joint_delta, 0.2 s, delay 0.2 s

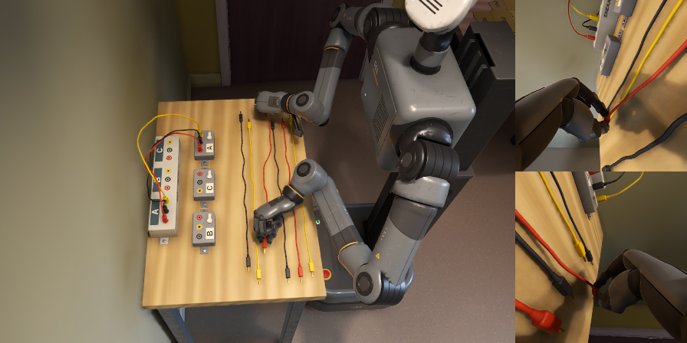R joints 6 60 -66 129 -30 -100 68, 390 -281 35, 11 -66 -75, 98 -7 21, 0, tips 14 36 123, 24 56 125, 6 44 66, -13 41 58. L joints 20 48 -75 122 -25 -110 69, 412 211 36, 11 65 -75, -97 -9 -22, 0, tips 15 -36 123, 24 -57 125, 6 -44 66, -13 -41 58. Torso joints 660. Base. Camera 480 724 1187, -4 -54 -84, -100 6 1

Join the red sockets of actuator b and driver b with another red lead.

R546460591584622472470501t504508498i499492497m500501498r500503499 L491537598620566510519501t503495499i499507498m500499498r500499498 T501 B500500500
